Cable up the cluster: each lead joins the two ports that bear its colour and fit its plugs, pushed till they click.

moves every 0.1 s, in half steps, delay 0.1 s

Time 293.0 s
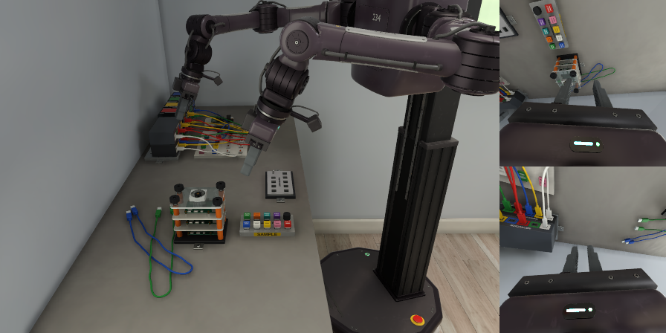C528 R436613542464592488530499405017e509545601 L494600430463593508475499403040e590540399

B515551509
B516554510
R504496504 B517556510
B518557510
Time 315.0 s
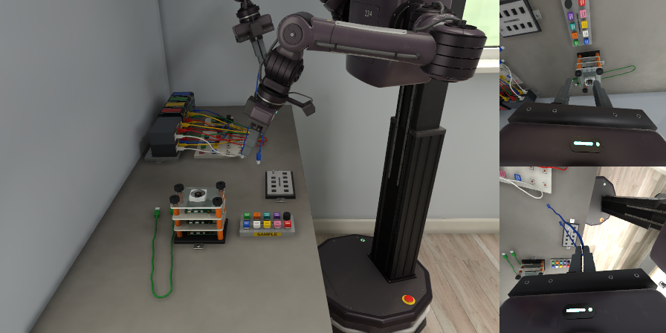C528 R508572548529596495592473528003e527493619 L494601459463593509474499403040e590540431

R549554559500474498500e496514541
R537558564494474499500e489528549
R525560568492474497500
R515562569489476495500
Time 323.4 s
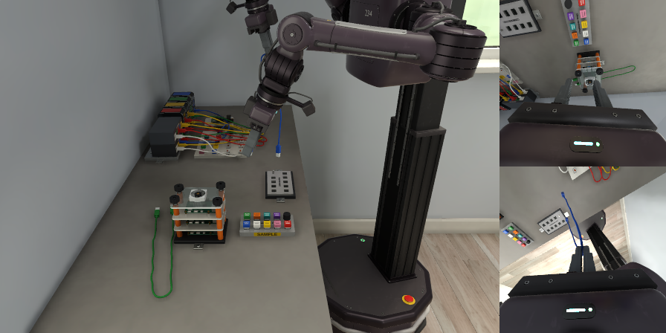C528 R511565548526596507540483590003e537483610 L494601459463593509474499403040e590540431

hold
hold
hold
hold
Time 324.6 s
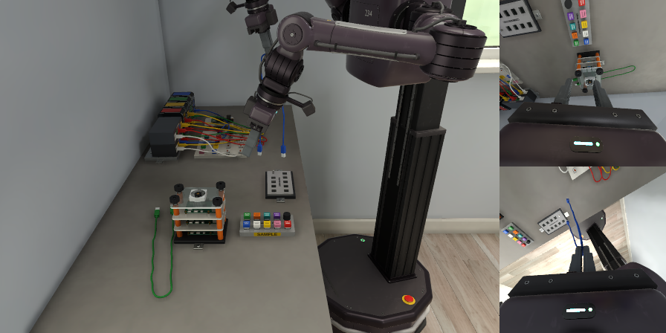C528 R511565548526596507540483590003e537483610 L494601459463593509474499403040e590540431

hold
hold
hold
hold
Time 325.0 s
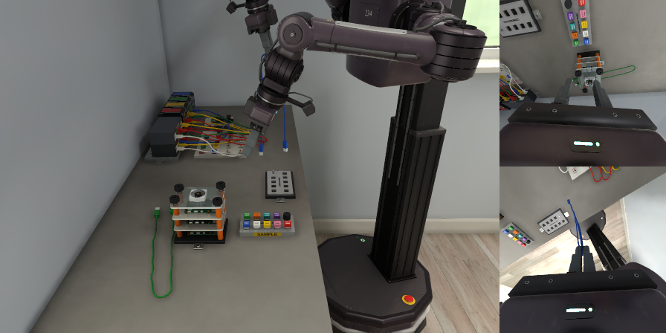C528 R511565548526596507540483590003e537483610 L494601459463593509474499403040e590540431

hold
hold
hold
hold
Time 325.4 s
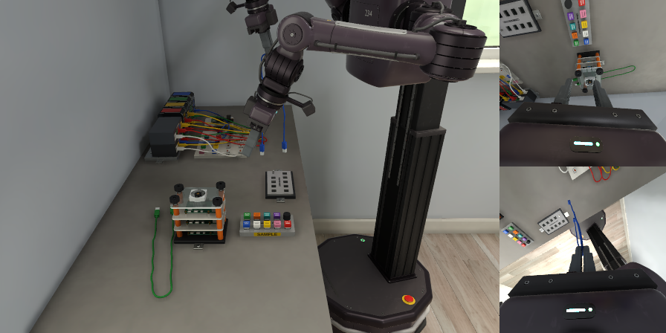C528 R511565548526596507540483590003e537483610 L494601459463593509474499403040e590540431

hold
hold
hold
hold
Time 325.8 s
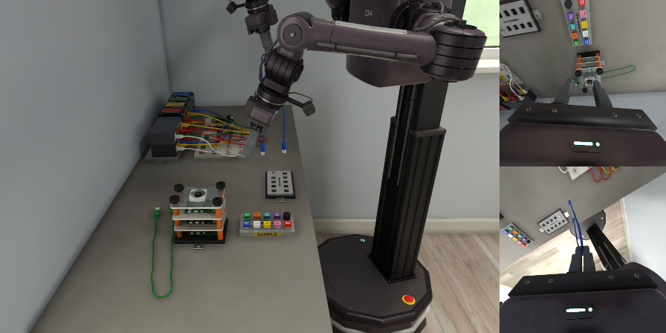C528 R511565548526596507540483590003e537483610 L494601459463593509474499403040e590540431

hold
hold
hold
hold
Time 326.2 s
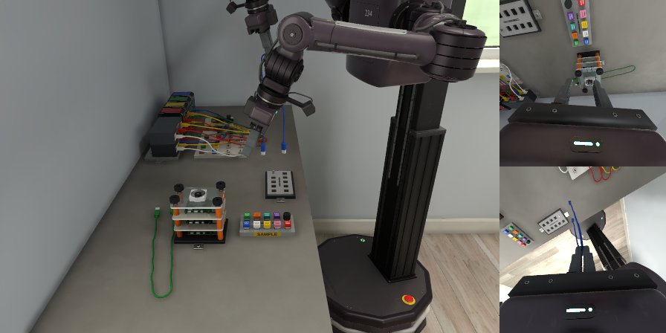C528 R511565548526596507540483590003e537483610 L494601459463593509474499403040e590540431

hold
hold
hold
hold
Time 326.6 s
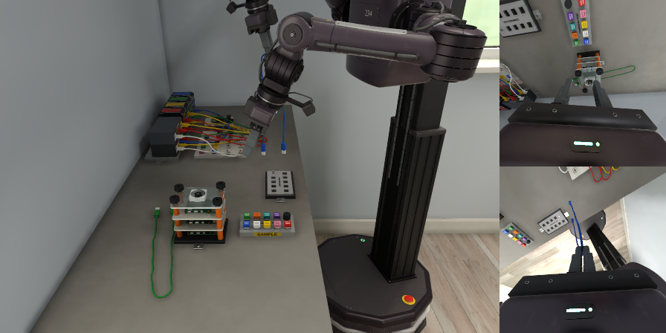C528 R511565548526596507540483590003e537483610 L494601459463593509474499403040e590540431

hold
R505514511502514502500
R504530522502528504500
R504544534504538504500
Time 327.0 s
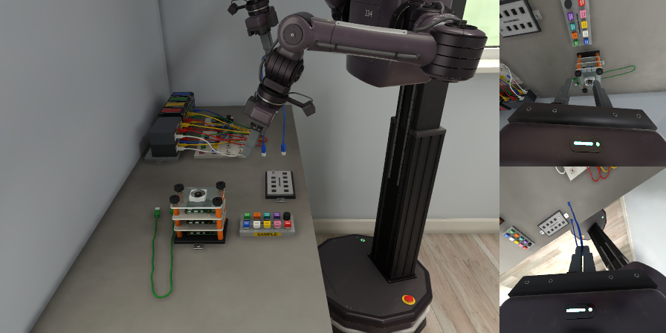C528 R512567549525597506547482587003e536483611 L494601459463593509474500403040e590540431

R505552542504544502500
R507558548502544500500
R506558556500538498500
R506556560495530494500
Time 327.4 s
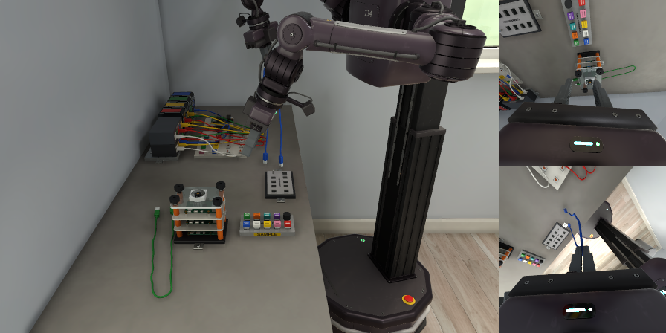C528 R512579559526597500572481567003e528492625 L494601459463593509474499403040e589540431

R507552564489520491500e497542581
R507548568485508490500
R508542570483500490500
R506540572481496488500e512560577
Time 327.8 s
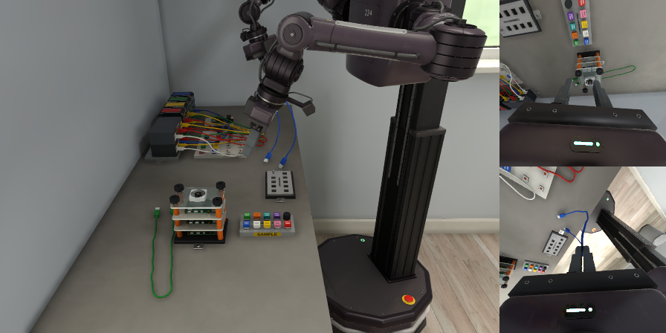C528 R514592575533593486578481560003e529504648 L494601459463593509474499403040e590540431

R506540572478492486500e516562571
R506540574478490486500e520550556
R506538572480490486500e517550546
R508538570482490486500
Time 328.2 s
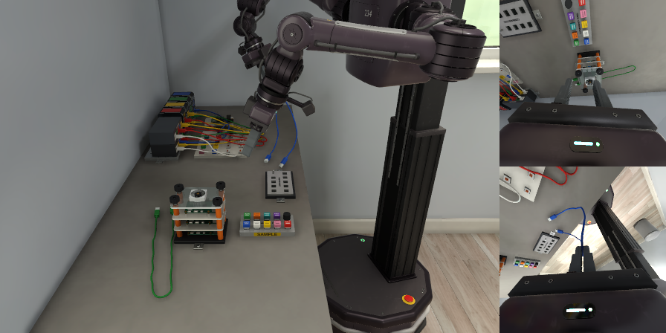C528 R514599588543587475573484567003e532514660 L494601459463593509474499403040e590540431

R508542570482488486500
R505544568487486489500
R507546566491486493500
R507552562496484496500
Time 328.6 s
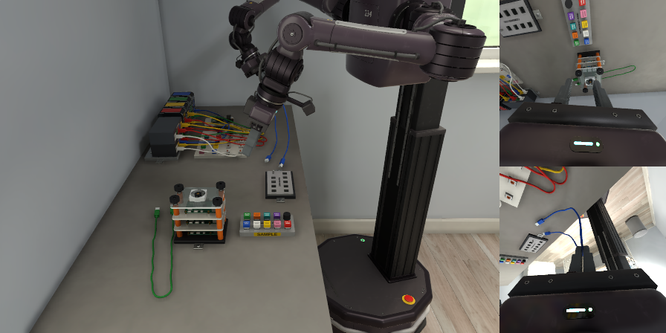C528 R515609604553579469564486575003e535522667 L494601459463593509474499403040e590540431

R506554558498482500500
R506558556503480506500
R506560554505480511500e492522499
R507562549508478515500e497532506
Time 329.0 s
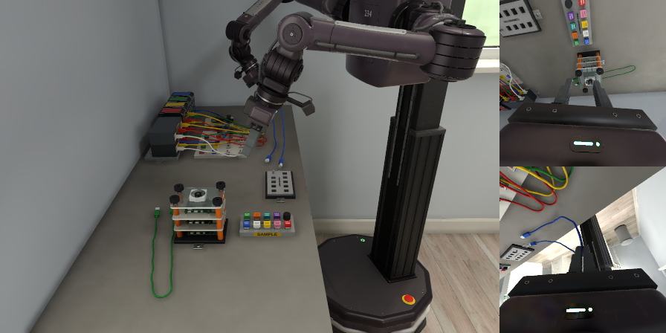C528 R517622617556579477553486583003e533525666 L494601459463593509474499403040e590540431

R507564549508478515500e499530508
R507564548508478517500e503530510
R507564548508478517500e505534510
R507564548506478517500e509536511
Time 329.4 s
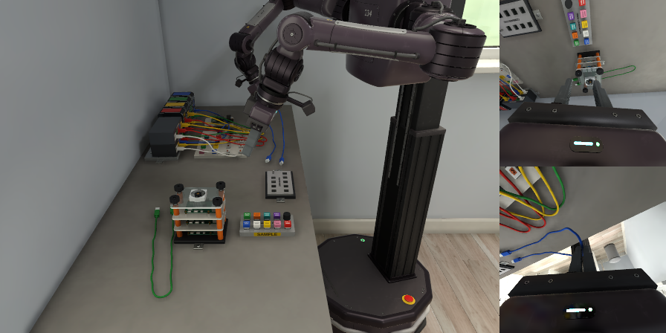C528 R518637627549587491540487591003e534532668 L494601459463593509474499403040e590540431

R505564548506478517500e514538519
R505564546504478518500e516540516
R507564542504480516500e513536511
R505556530503486512500e506528503
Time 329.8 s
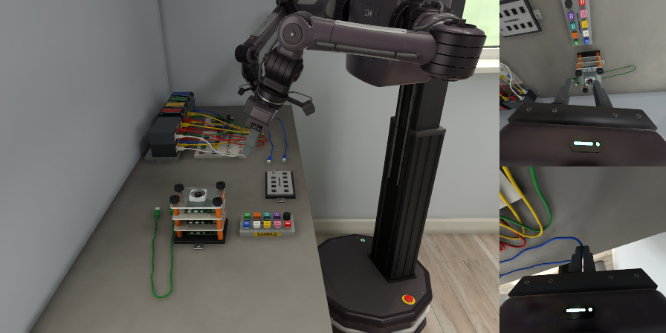C528 R519651638539592501526488596003e537540672 L494601459463593509474499403040e590540431

R502542516501492508500e498520498
R501520506
R502504502500500502500
hold
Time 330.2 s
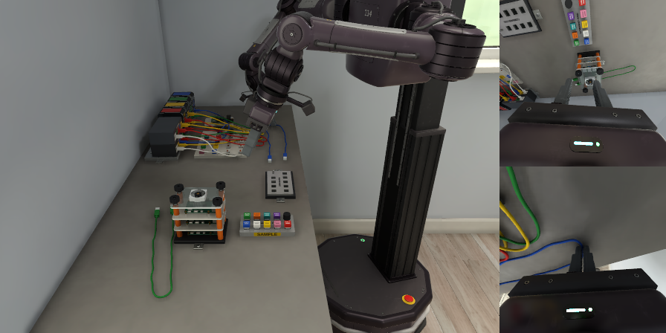C528 R519659641534594504521488597003e539545673 L494601459463593509474499403040e590540431

hold
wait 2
R502498498
R502498496
hold
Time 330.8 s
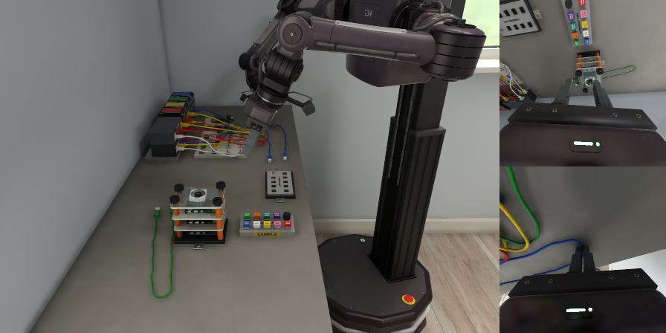C528 R519659641534594504521488597003e539545673 L494601459463593509474499403040e590540431

hold
R502498500
hold
R502498500500500500513
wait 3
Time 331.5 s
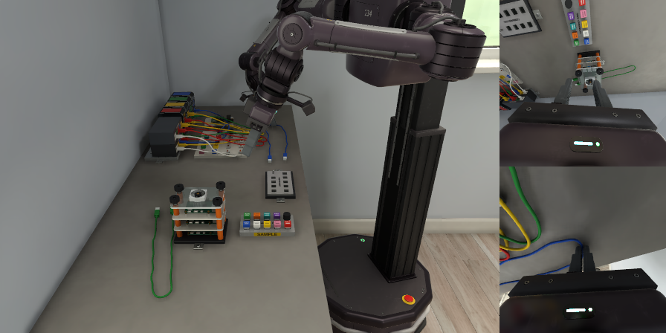C528 R519659640534594504521488597003e539545673 L494601459463593509474499403040e590540431

hold
hold
R498492500
R492474499
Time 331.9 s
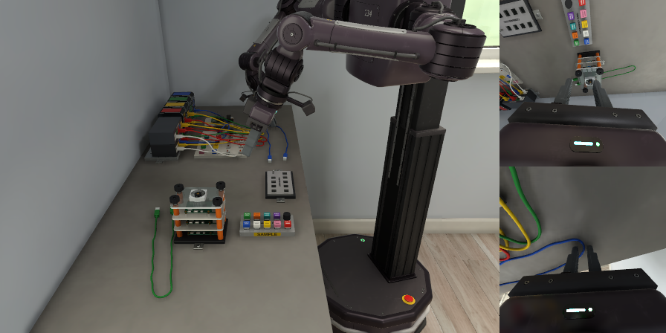C528 R519659640534594504521488597016e539544673 L494601459463593509474499403040e590540431

R487454489500506500509
R485438473498518500500
R486436449496532500500
R489450421496548500500
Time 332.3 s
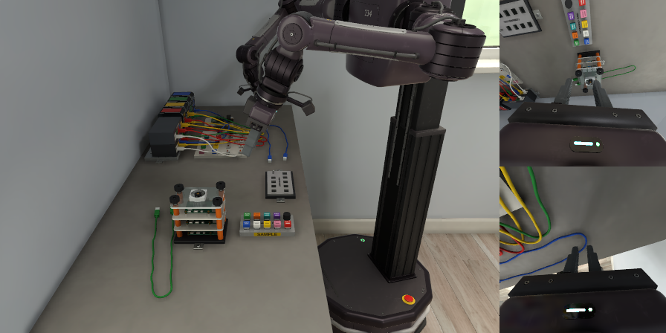C528 R516650638534594501528489595018e540542674 L494601459463593509474499403040e590540431

R493468402496556498500
R495482396494558499500
R494490392494556503500e483504490
R497494394494554503500e482500486
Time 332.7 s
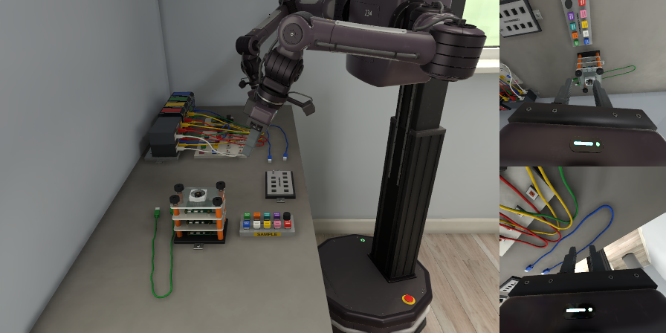C528 R513642615530594483567492574025e539542673 L494601459463593509474499403040e590540431

R495494394494556503500
R495494394494556503500
R495496394496554504500
R495496394496554504500
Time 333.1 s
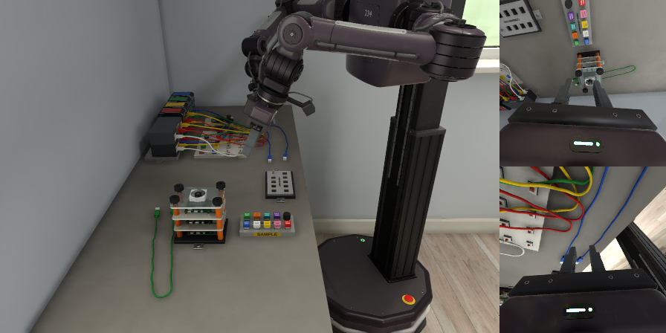C528 R512641594520594471589495545025e535543671 L494601459463593509474499403040e590540431

R495504402496550504500
R497522418496544504500
R498534444496530502500e470522463
R497536476498514502500e481518474
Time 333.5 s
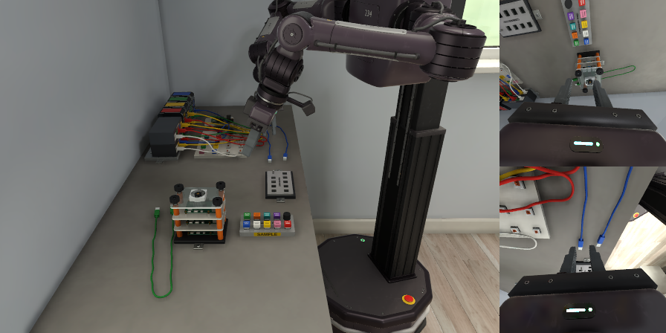C528 R511643572504593464600499510025e528548663 L494601459463593509474499403040e590540431

R500530496e491512487
hold
hold
hold
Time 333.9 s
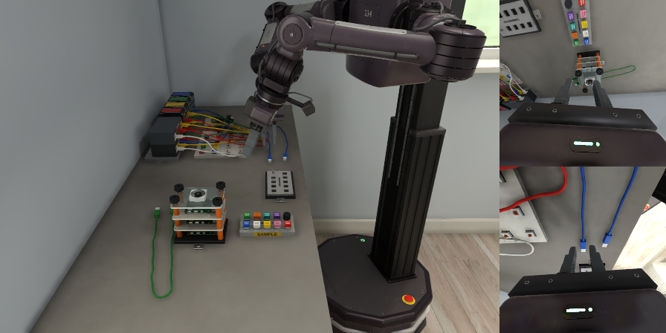C528 R510649568501593464600500504025e525551659 L494601459463593509474499403040e590540431

hold
hold
R500500502
R500500504
hold
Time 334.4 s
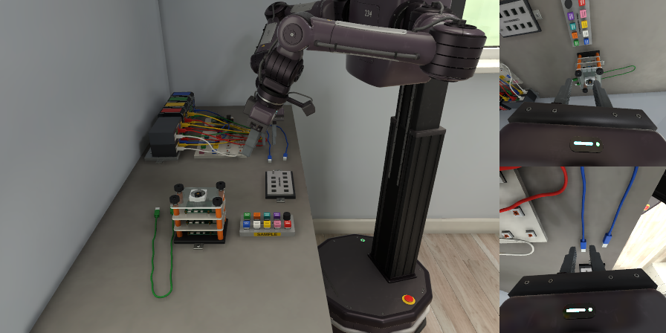C528 R510649569501593464600500504025e525551660 L494601459463593509474499403040e590540431

hold
hold
R503510494498504500500
R504522485496508500500
